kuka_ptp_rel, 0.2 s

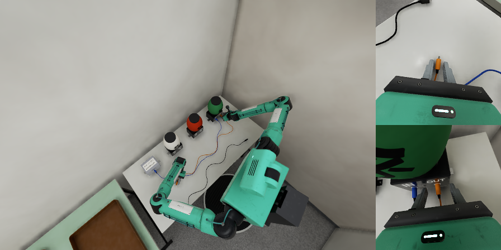R joints 33 85 -74 108 13 -33 -95, 505 -550 809, 65 -15 -75, -21 -98 1, 58. L joints 73 21 -114 89 75 -102 4, 487 204 776, -20 64 -74, 95 30 1, 24. Torso joints 678. Base. Camera 210 264 2202, 32 -34 -88, -81 -59 -7

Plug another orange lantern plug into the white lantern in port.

L: PTP_REL {A1 -0.02, A2 0.08, A3 0.01, A4 0.11, A5 -0.12, A6 0.15, A7 0.07}
L: GRIP(1.0)
